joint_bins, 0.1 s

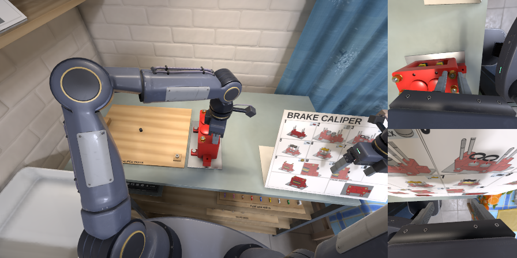R joints -32 18 -69 97 1 65 -42, 383 -420 967, 0 1 -100, 12 -99 -1, 92. L joints -6 38 41 92 -40 77 -34, 427 11 967, 0 0 -100, -100 5 0, 25. Torso joints 453. Base. Head 12 50. Camera 48 14 1462, 62 13 -77, 20 -98 0

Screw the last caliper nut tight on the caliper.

128 128 128 128 128 128 128 213 122 125 120 128 132 125 169 58 128 128 128 128 128 128
